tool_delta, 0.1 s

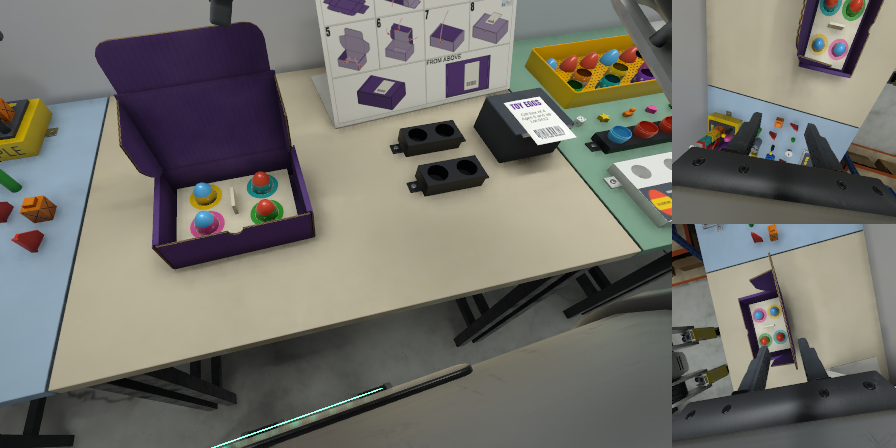R -126 172 397, -33 94 -8, -24 0 97, 40. L -368 190 332, -3 99 14, 24 15 -96, 60. Base. Head -17 57. Camera 477, 0 84 54, 100 0 0

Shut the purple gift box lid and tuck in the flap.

R501500500500500500500 L499500500500500500500 B500500500
